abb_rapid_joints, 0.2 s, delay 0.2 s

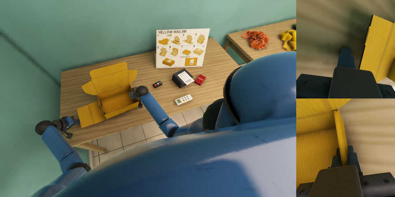R joints -10 2 95 2 -65 9, 555 -124 37, 52 13 -85, 5 -99 -12, 13. L joints 24 10 83 29 -87 -18, 521 294 20, 28 -41 -87, 4 -90 44, 0. Torso joints 724. Base. Camera 87 -28 831, 43 -20 -88, -42 -91 0
T_ROB_R: MoveAbsJ [-9.9,1.6,94.9,2.5,-64.5,8.7], vmax, fine, tool0;
T_ROB_R: g_MoveTo 12.5;
T_ROB_L: MoveAbsJ [24.2,9.8,82.7,29.3,-87.4,-18.3], vmax, fine, tool0;
T_ROB_L: g_MoveTo 0.0;
Set_torso [723.8];
Set_base [0.0,0.0,0.0];

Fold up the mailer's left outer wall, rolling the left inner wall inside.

T_ROB_R: MoveAbsJ [-13.5,2.1,93.7,-5.3,-64.9,12.0], vmax, fine, tool0;
T_ROB_R: g_MoveTo 7.3;
T_ROB_L: MoveAbsJ [25.6,10.4,84.9,36.8,-92.7,-15.9], vmax, fine, tool0;
T_ROB_L: g_MoveTo 40.0;
